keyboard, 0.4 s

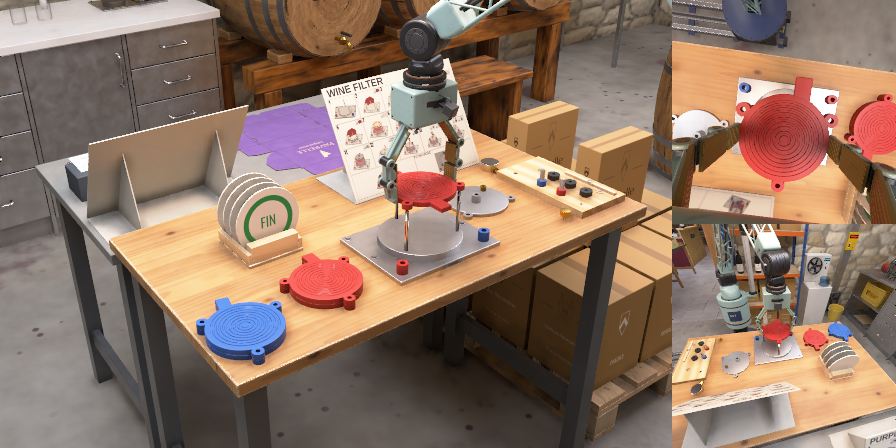R 172 773 1558, 0 100 0, -83 0 -56, 155. Camera 899, -1 48 88, 100 2 0

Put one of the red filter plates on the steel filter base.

> f24 s1 x15
